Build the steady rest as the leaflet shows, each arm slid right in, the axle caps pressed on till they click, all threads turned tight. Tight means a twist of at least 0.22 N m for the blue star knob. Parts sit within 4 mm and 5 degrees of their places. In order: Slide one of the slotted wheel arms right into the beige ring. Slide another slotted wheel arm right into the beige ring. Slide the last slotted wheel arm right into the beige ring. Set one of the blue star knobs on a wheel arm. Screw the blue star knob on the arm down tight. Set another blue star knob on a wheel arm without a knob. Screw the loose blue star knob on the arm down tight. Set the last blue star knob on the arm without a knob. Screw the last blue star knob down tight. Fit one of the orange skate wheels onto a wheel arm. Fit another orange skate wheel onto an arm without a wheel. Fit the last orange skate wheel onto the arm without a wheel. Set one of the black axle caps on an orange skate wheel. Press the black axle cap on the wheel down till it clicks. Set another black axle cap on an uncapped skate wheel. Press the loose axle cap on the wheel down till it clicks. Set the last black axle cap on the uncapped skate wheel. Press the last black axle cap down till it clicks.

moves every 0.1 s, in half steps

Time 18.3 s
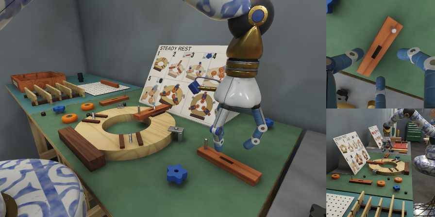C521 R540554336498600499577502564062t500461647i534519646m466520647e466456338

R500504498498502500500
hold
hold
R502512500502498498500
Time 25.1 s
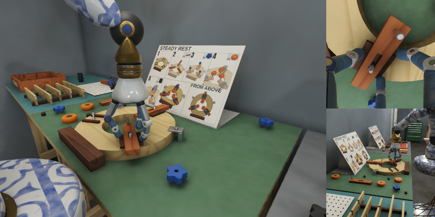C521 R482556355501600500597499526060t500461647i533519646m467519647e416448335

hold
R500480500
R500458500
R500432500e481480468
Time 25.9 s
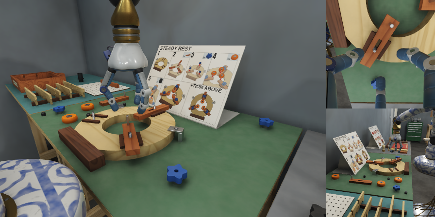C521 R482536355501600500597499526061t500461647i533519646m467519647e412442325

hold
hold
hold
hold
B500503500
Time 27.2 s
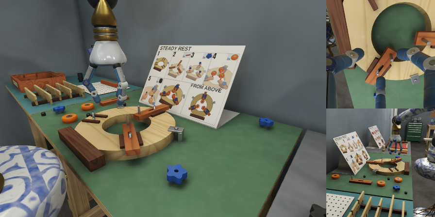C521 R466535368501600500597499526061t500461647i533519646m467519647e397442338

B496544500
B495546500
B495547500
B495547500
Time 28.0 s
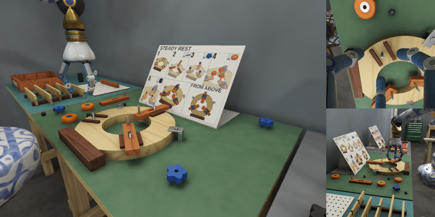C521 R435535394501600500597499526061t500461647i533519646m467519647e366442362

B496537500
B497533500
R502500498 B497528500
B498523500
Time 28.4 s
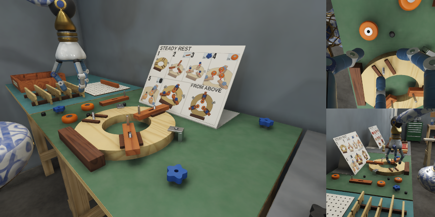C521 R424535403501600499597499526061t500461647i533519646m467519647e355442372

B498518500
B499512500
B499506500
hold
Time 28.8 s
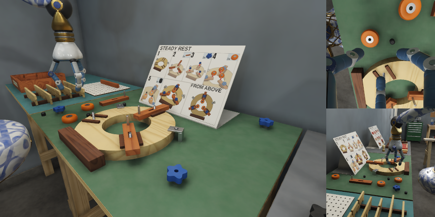C521 R421535406501600500597499526061t500461647i533519646m467519647e351442375

hold
hold
R500490500
R500480500
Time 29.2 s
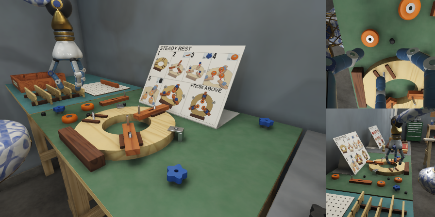C521 R421534406501600500597499526061t500461647i533519646m467519647e351442375

R500476498
R500480500
R500488500
hold
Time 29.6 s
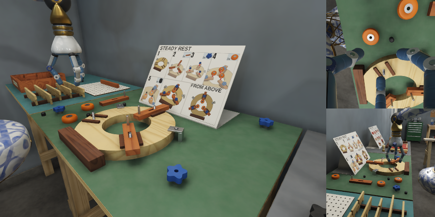C521 R421531406501600500597499526061t500461647i533519646m467519647e350441373

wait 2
R502500500
R506504497498502500500
R511514492496506501500e521496503
R519522489494508501500e536488499
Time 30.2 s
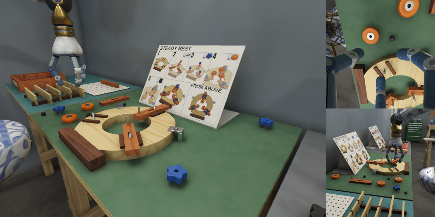C521 R422532405501600498597500524061t500461647i533519646m467519647e352441374

R526528484494510503500e550484497
R532532483496512501500e560482494
R535532487498512500500e566480484
R537528493502514498500e573478475
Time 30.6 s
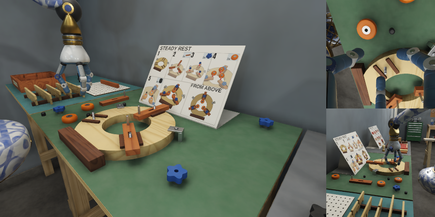C521 R428539401499600495599502516061t500461647i533519646m467519647e365437372

R540520498505514495500e574476463
R540508508511512490500e568474452
R539496519516510488500e560474441
R535482529522506485500e547476435
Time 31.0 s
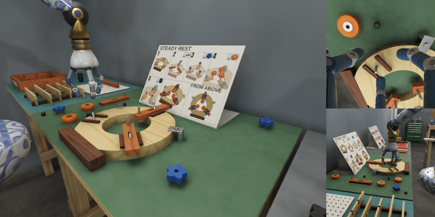C521 R436542403504600502600496507061t500461647i533519646m467519647e379432364

R525470537526502484500e533478431
R510464541526496482500e517482435
R494462543524490482500e506484441
R482462543520484483500e497488450
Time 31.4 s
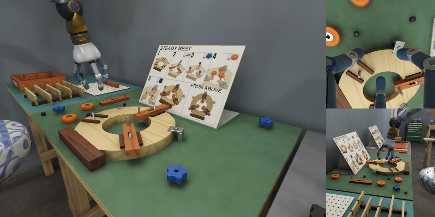C521 R439535413515597519598484507061t500461647i533519646m467519647e384428350

R476464542518482485500e492490457
R473468536516482486500e489492465
R474472530514486488500e488494471
R477476523511488490500
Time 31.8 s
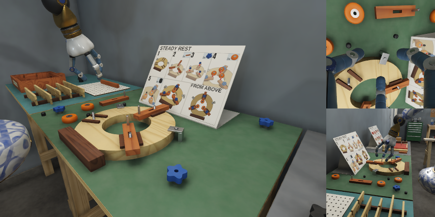C521 R434528421521592533595472516061t500461647i533519646m467519647e382427343

R484482516507490493500
R492490511503494495500
R497496505
hold
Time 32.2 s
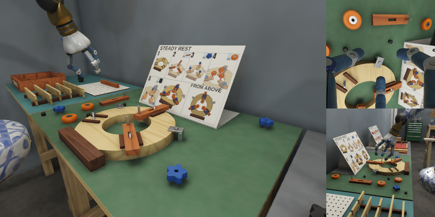C521 R432526424523590537593468520061t500461647i533519646m467519647e380426341

hold
hold
R503482510500494498500
R505466521499486494500
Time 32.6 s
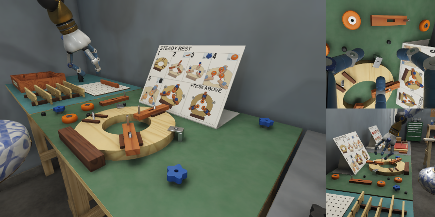C521 R433523425523590537592467523061t500461647i533519646m467519647e380426341

R510468539494472487500
R516480556489456481500i501500500m499500500
R519492562487448480500
R517498560485446480500
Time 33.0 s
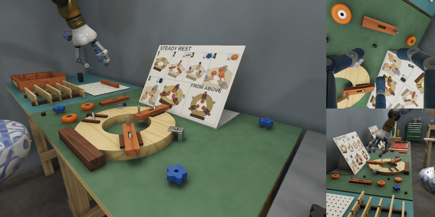C521 R436520437523590537575459553061t500461647i534519646m466519647e384428347

R514500557485446480500
R514502555483446482500
R513506551484446484500e538520543
R515514548482446484500
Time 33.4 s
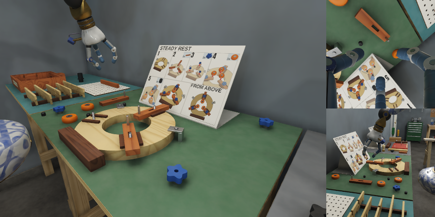C521 R438520447520592534546460580062t500461647i534519646m466519647e391432358

R514522544482446486500
R512530541482446488500i500501500
R511536533480446491500
R508542527481446493500
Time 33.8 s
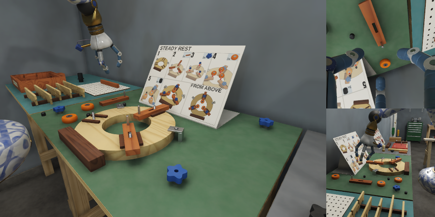C521 R441528456515595526502473596062t500461647i534520646m466519647e399438368

R507544523479446495500
R505546520479446495500
R504550516480446499500
R504554512480446501500
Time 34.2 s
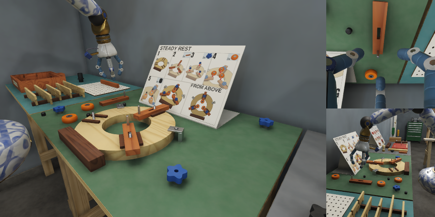C521 R442539459508599515463489592062t500461647i534520646m466519647e407447377

R505556509478446503500
R503556508479448505500
R503552506483456507500
R502542502487466506500
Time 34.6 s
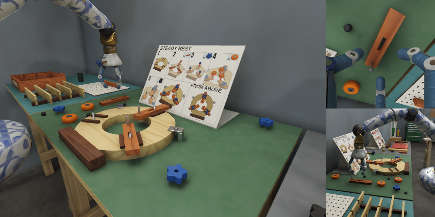C521 R442550460501600502433499574062t500461647i534520646m466519647e414459386

R500524500492482503500
hold
R500500500500500500500
R500498500
R498502500
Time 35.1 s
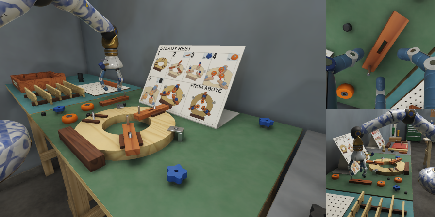C521 R442553460500600500429500570062t500461647i534520646m466519647e415463388

R490514499
R486530500
R490546501
R496554501
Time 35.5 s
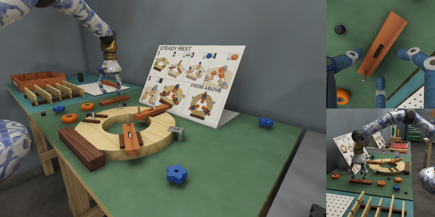C521 R440558460500600500429500570062t500461647i534520646m466519647e415464389

R500548500
R500534500
R500520500
R500506500
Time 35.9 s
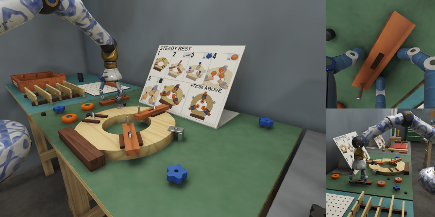C521 R440566460500600499429500570062t500461647i534520646m466519647e416468391

hold
Rt500504500i498498500m502499500
Rt500506500i493496500m504498500
Ri496497500
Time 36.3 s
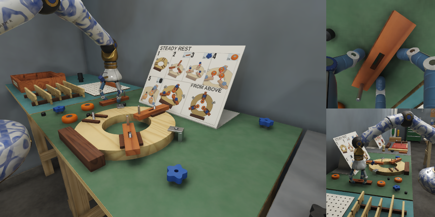C521 R440566460500600500429500570057t500464647i532519646m468519647e416468391

Rt500506500i496498500m504498500
Rt500505500i496498500m504498500
Rm504498500
Rt500502499i499499500m501499500
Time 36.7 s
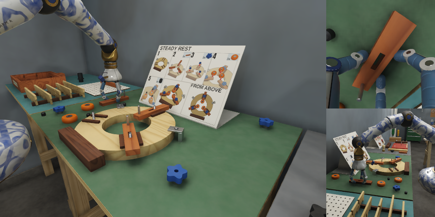C521 R440566460500600500429500570047t500469647i527516647m472517647e416468391

Rt500505498i497497499m504497499
hold
Rt500506498i496496498m504496498
hold
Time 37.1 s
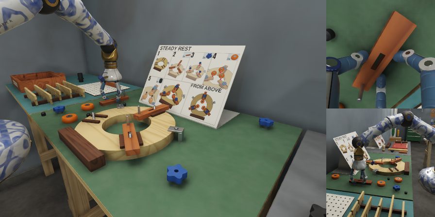C521 R440566460500600500429500570045t500470647i526516646m474516646e416468391

hold
R499474496500502500500t500505499m502497500
R500448488500508500500
R501428467500518500500
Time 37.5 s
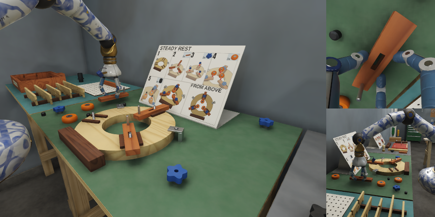C521 R440561459500600500431500572045t500469647i525516646m474516646e415464389

R502420445500530500500
R503430421500538500500i499496500m501496499
R506448402498544500500
R507468392498546500500
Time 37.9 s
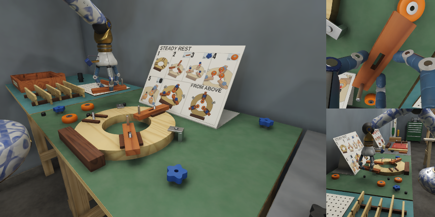C521 R441546441500600501456500590045t500469647i526516646m474516646e411449376

R506482388498548502500
R506492384498548502500
R506498384498548502500
R506502384498548502500
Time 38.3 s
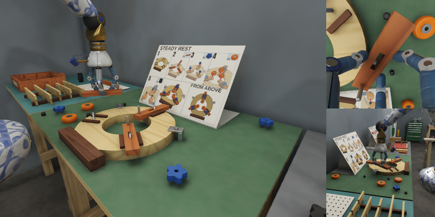C521 R442544417500600501490499599045t500469647i526515646m474515646e405437361

R506502386498546500500
R506504388498544500500
R507508394498540502500
R505522421498530502500
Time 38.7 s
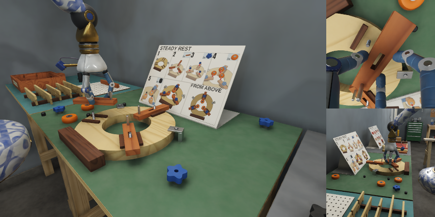C521 R443546394500600502521498598045t500469647i526515646m474515646e398431349

R503534453498520500500
R501524482498510500500
hold
R500500500
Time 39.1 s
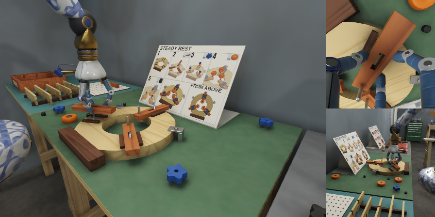C521 R444550390500600501527499596045t500469647i526515646m474515646e399431349

R500500500
hold
R504502499498498500500
R506504499
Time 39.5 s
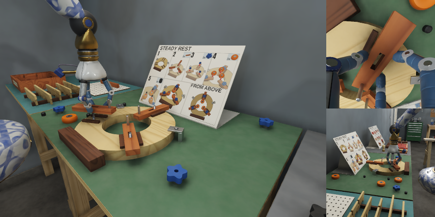C521 R444550390500600500526500596045t500469647i526515646m474515646e400431349

R506506499
R502508500
R500514500
R500522500
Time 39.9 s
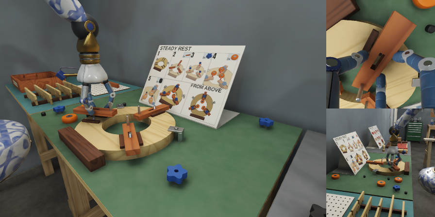C521 R444553390499600500526500597045t500469647i526515646m474515646e401432350

R502524500
R502520500
R504514497
R506508497
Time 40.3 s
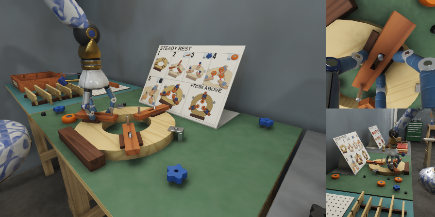C521 R445557390499600500526500597045t500469647i526515646m474515646e404434352

R506502499
hold
hold
R502502500500500500500t500505499i499497499m500497500
Rt500502500i500499500m500499500
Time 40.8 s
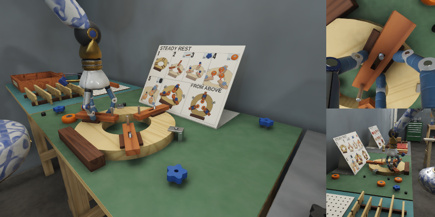C521 R445557390499600499526501596045t500469647i526515646m474516646e405434352

Rt500499500i501500500m499500500
Rt500498500i501501500m499501500
Rt500497500i502501500m498501500
Rt500497500i503501500m497501500
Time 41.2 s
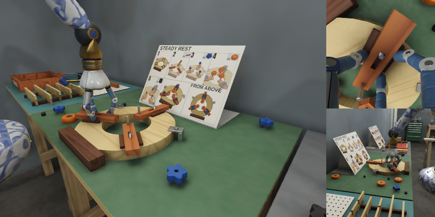C521 R446557390499600499526501597047t500468647i527516646m473517646e405434352

Rt500493500i506503500m494502500
Rt500492500i507504500
Rt500492500i508504500m496502500
Rt500498500i507504501
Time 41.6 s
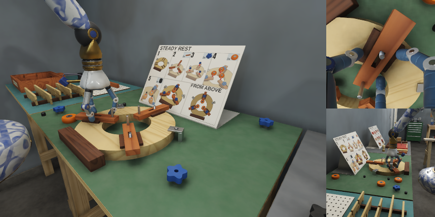C521 R446557389499600500526500597061t500459647i533519646m468519646e405434352

Rt500501500
Ri504502501
Rm499500500
Rt500501500
hold
R500496500i502501501
R502480498500502498500
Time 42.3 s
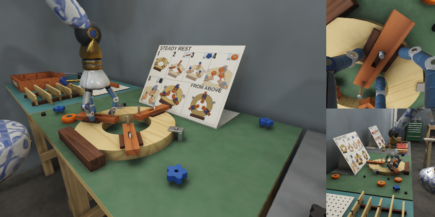C521 R446557389499600500526500596063t500461647i536521647m467519646e405434352

R505458493500508498500i499500500
R517440477501524496500i497499500
R535434459503540493500i497498500
R548446443503548492500
